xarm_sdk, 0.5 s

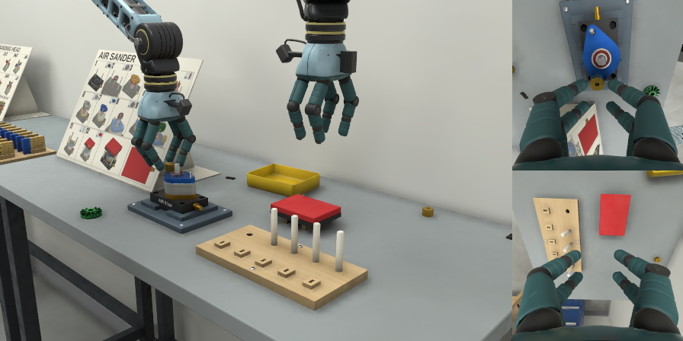R 424 -262 1069, 0 0 -100, 100 5 0, 44, tips 18 -30 131, 19 30 131, -19 31 131, -19 -31 131. L 343 53 974, 0 1 -100, -99 10 0, 26, tips 19 21 131, 19 -21 131, -19 -21 131, -19 21 131. Base. Camera -238 -785 1258, 67 68 -29, 71 -70 -1
right.set_servo_cartesian([423.8, -261.9, 1068.7, -179.9, -0.1, 92.6])
right.set_gripper_position(338)
right.move_thumb(18.3, -30.3, 130.7)
right.move_index(18.6, 30.2, 130.7)
right.move_middle(-18.6, 30.9, 130.9)
right.move_ring(-18.6, -30.8, 130.7)
left.set_servo_cartesian([343.0, 52.6, 974.1, -179.8, 0.5, -95.9])
left.set_gripper_position(201)
left.move_thumb(18.7, 21.1, 131.0)
left.move_index(18.6, -21.5, 131.0)
left.move_middle(-18.6, -20.6, 131.2)
left.move_ring(-18.6, 21.0, 130.8)
base.move(0.0, 0.0, 0.0)

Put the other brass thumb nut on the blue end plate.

right.set_servo_cartesian([423.8, -261.7, 1068.9, -179.9, 0.0, 92.6])
right.move_thumb(18.9, -30.9, 130.9)
right.move_index(18.6, 31.0, 130.8)
right.move_middle(-18.6, 31.2, 131.0)
right.move_ring(-18.6, -31.1, 130.8)
left.set_servo_cartesian([343.8, 54.9, 1069.7, -179.8, 0.5, -95.9])
left.set_gripper_position(199)
left.move_thumb(18.5, 20.5, 131.2)
left.move_middle(-18.6, -20.4, 131.1)
left.move_ring(-18.6, 20.5, 130.8)
base.move(-0.1, 0.0, 0.0)
